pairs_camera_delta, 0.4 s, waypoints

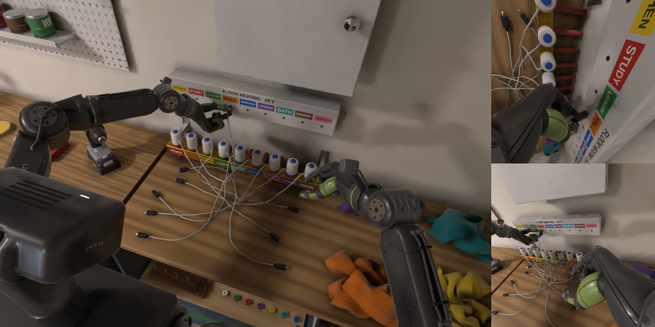R 139 53 737, -69 30 66, 33 -69 65, 15, tips 15 26 124, 15 68 126, 6 43 75, -10 40 66, -22 39 60. L -56 -166 1034, 90 -25 35, 10 -67 -73, 0, tips 9 -35 123, 16 -59 126, 7 -43 68, -10 -42 59, -21 -40 55. Base. Camera 875, 1 -70 -72

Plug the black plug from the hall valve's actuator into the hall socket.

R: position x=+1 y=+0 z=+1 thumb thumb_x=+0 thumb_y=+0 thumb_z=+0 index index_x=+0 index_y=+0 index_z=-1 middle middle_x=+0 middle_y=+0 middle_z=-1 ring ring_x=+0 ring_y=+0 ring_z=+0 little little_x=+0 little_y=+0 little_z=+0 | L: position x=-1 y=+0 z=-1 rotation rx=+0.1 ry=-0.1 rz=-0.2 grip=+11 thumb thumb_x=+7 thumb_y=+7 thumb_z=+2 index index_x=-1 index_y=-6 index_z=-1 middle middle_x=-1 middle_y=-1 middle_z=+5 ring ring_x=+0 ring_y=+0 ring_z=+4 little little_x=+0 little_y=+1 little_z=+4 | base forward=+0 left=+0 turn_left=+0.0
